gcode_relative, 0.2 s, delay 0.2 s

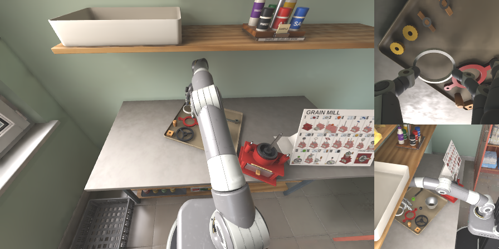R 765 100 887, -7 19 -98, -93 -36 0, 67, tips 0 -47 176, 30 111 167, 0 43 178, -30 110 169. Base. Camera 20 153 1503, 68 -3 -73, -4 -100 0

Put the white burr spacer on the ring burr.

G91 G1 X-43.3 Y6.8 Z10.0 A-0.4 B0.8 C0.2 S51.9
M100 (index) 0.0 -4.7 2.8
M100 (ring) 0.0 -1.8 0.9
